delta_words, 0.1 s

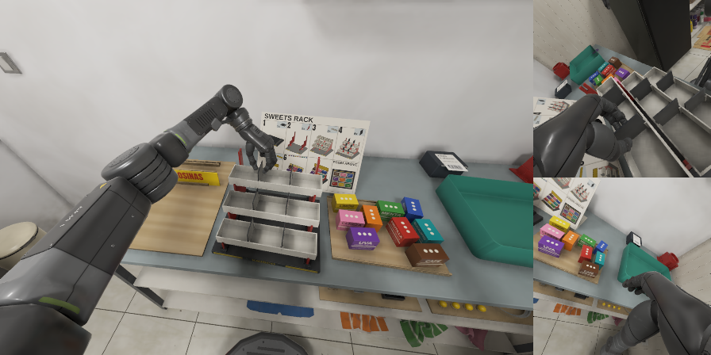R 490 320 36, 0 100 0, 38 0 92, 96, tips 15 -12 123, 21 106 124, 4 106 125, -13 107 122, -28 104 102. L -23 409 485, -1 100 -8, -94 2 35, 18, tips 14 -32 124, 21 -65 125, 4 -64 125, -10 -40 66, -22 -39 60. Base. Camera 611, 0 68 73, 100 0 0

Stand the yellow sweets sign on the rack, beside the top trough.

Rt500500500i500500500m500500500r500500500l500500500 L up 6 close 1t500500499i501501500m501501500r500500500l500500500 B500500500
